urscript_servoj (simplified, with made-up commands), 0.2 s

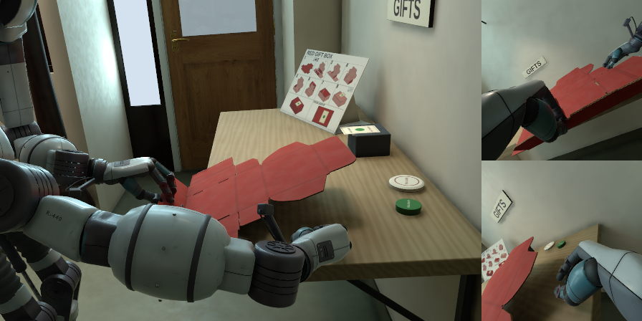R joints 45 23 -16 45 103 -61 -20, 801 -225 33, -12 90 -43, 99 14 1, 11, tips 22 42 153, 29 74 155, 6 74 154. L joints -3 14 -46 117 -68 -62 74, 451 -7 32, 59 9 -80, -79 -16 -60, 0, tips 20 -47 153, 27 -64 154, 7 -66 154. Torso joints 552. Base. Camera 700 -1012 517, -4 93 -36, 100 2 -7
right: servoj([0.7773, 0.4002, -0.2768, 0.7894, 1.7970, -1.0657, -0.3560])
right: rq_move(231)
right: set_thumb([0.022, 0.042, 0.153])
right: set_index([0.029, 0.074, 0.155])
right: set_middle([0.006, 0.074, 0.154])
left: servoj([-0.0600, 0.2453, -0.8042, 2.0379, -1.1859, -1.0774, 1.2862])
left: rq_move(255)
left: set_thumb([0.020, -0.047, 0.153])
left: set_index([0.027, -0.064, 0.154])
left: set_middle([0.007, -0.066, 0.154])
set_torso([0.552])
set_base([0.000, 0.000, 0.0000])

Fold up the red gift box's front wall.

right: servoj([0.7703, 0.3805, -0.3230, 0.8266, 1.8021, -1.0105, -0.3279])
right: set_middle([0.006, 0.073, 0.154])
left: servoj([-0.0590, 0.2424, -0.8030, 2.0354, -1.1811, -1.0806, 1.2809])
left: set_thumb([0.028, -0.077, 0.140])
left: set_index([0.029, -0.047, 0.147])
left: set_middle([0.007, -0.058, 0.149])
set_base([0.000, 0.000, 0.0002])
